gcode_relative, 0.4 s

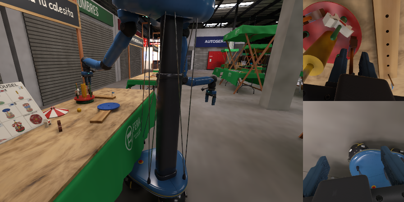R 42 -562 771, 0 0 -100, -98 18 0, 94. L 593 511 932, 1 0 -100, 54 -84 0, 24. Base. Camera -927 484 1168, 88 -38 -28, -40 -92 1

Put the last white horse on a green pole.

T2 G91 G1 X3.4 Y17.9 Z47.0 A0.1 B0.2 C3.5 S24.3
